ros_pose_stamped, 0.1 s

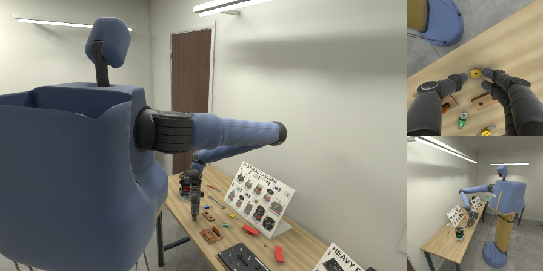R 491 -215 898, 0 -1 -100, 98 21 0, 28, tips 0 -26 177, 15 24 178, -15 25 178. Base. Camera -627 -501 1780, 92 21 -32, 23 -97 3
pose: {position: {x: 0.4911, y: -0.2146, z: 0.8982}, orientation: {x: 0.628, y: 0.778, z: -0.002, w: 0.003}}
gripper: {position: 0.0283}
thumb: {thumb_x: 0.0000, thumb_y: -0.0262, thumb_z: 0.1766}
index: {index_x: 0.0152, index_y: 0.0241, index_z: 0.1784}
middle: {middle_x: -0.0152, middle_y: 0.0251, middle_z: 0.1779}
base: {forward: 0.0000, left: 0.0000, turn_left: 0.000}

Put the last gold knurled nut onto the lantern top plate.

pose: {position: {x: 0.4911, y: -0.2147, z: 0.8799}, orientation: {x: 0.628, y: 0.778, z: 0.001, w: 0.003}}
gripper: {position: 0.0288}
thumb: {thumb_x: 0.0000, thumb_y: -0.0263, thumb_z: 0.1766}
index: {index_x: 0.0152, index_y: 0.0244, index_z: 0.1783}
middle: {middle_x: -0.0152, middle_y: 0.0252, middle_z: 0.1780}
